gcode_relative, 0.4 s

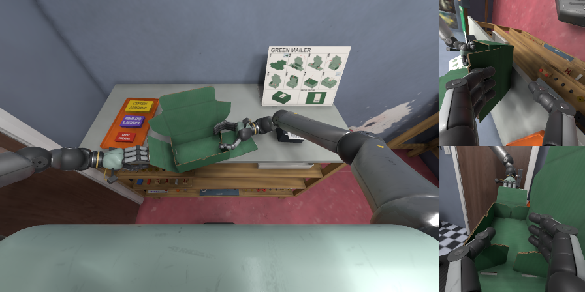R 526 1 908, -28 96 -7, 93 29 22, 58, tips 0 -38 144, 23 37 147, 0 37 147, -23 37 146. L 416 301 896, 25 -78 -57, -18 54 -82, 59, tips 0 39 145, 23 -37 146, 0 -37 147, -23 -37 147. Base. Head 0 57. Camera 122 2 1465, 54 0 -84, 0 -100 0

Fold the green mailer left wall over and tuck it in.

T1 G91 G1 X0.0 Y0.0 Z0.0 A0.0 B0.0 C0.0 S61.7
T1 M100 (thumb) 0.0 -0.9 1.1
T1 M100 (ring) 0.0 -1.2 0.8
T2 G91 G1 X13.6 Y-44.3 Z23.8 A0.3 B0.0 C0.0 S59.2
